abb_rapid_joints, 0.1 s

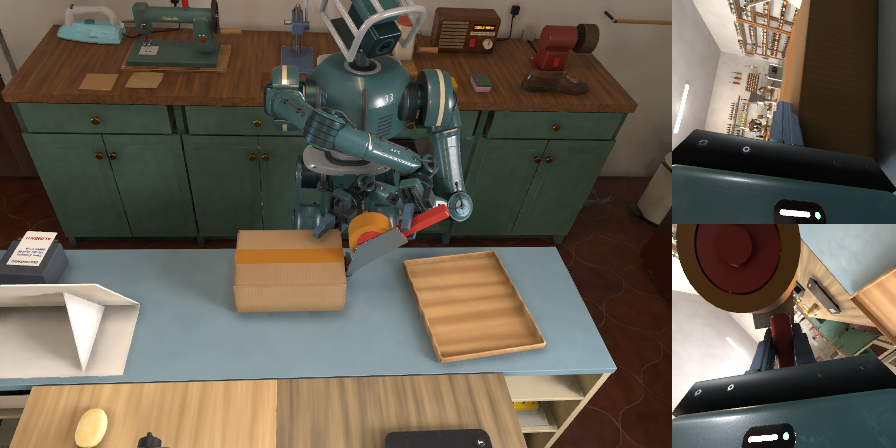R joints 108 -17 -113 91 42 -110 64, 495 81 199, 93 -32 -17, 3 52 -85, 24. L joints 38 14 -76 119 -28 -55 152, 418 -129 115, 78 -62 -7, -5 5 -100, 0. Torso joints 368. Base. Camera 1355 -199 1056, -71 9 -69, 6 100 6
T_ROB_R: MoveAbsJ [108.2,-16.9,-113.0,91.2,42.3,-110.2,64.2], vmax, fine, tool0;
T_ROB_R: g_MoveTo 23.6;
T_ROB_L: MoveAbsJ [37.5,14.3,-76.0,118.9,-27.6,-55.5,152.1], vmax, fine, tool0;
T_ROB_L: g_MoveTo 0.0;
Set_torso [367.8];
Set_base [0.0,0.0,0.0];

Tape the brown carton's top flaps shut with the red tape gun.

T_ROB_R: MoveAbsJ [109.4,-13.2,-111.6,95.0,42.7,-110.3,66.6], vmax, fine, tool0;
T_ROB_R: g_MoveTo 0.0;
T_ROB_L: MoveAbsJ [37.1,14.4,-76.4,117.9,-27.5,-55.0,152.5], vmax, fine, tool0;
Set_base [0.0,-0.1,0.0];
